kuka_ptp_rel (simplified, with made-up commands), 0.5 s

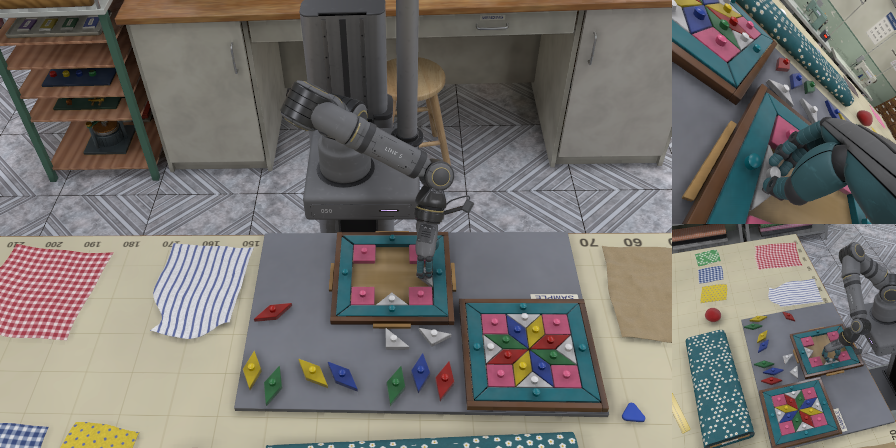R joints -155 -46 -102 126 -95 71 119, 404 201 41, 0 0 -100, 96 -28 0, 11, tips 13 27 105, 21 51 105, 5 51 106. Torso joints 540. Base. Camera 1477 152 1270, -70 -9 -71, -6 100 -7

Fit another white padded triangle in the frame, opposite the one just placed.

PTP_REL {A1 6.94, A2 4.15, A3 10.69, A4 -2.29, A5 8.51, A6 2.64, A7 -7.95}
GRIP(19.1)
SET_thumb({thumb_x -0.1, thumb_y -1.7, thumb_z -1.1})
SET_index({index_x 0.0, index_y 2.5, index_z -0.1})
SET_middle({middle_x 0.0, middle_y 2.5, middle_z -0.1})
